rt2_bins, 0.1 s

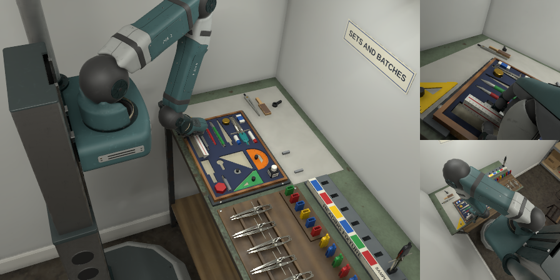R 350 187 843, -5 34 -94, 100 4 -4, 0, tips 18 37 107, 19 54 109, 7 45 62. Base. Camera -33 -840 1893, 29 66 -70, 93 -38 3

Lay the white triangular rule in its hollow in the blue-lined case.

0 128 130 127 128 128 128 254 128 128 128 128 128 128 128 128 128 128 128 128
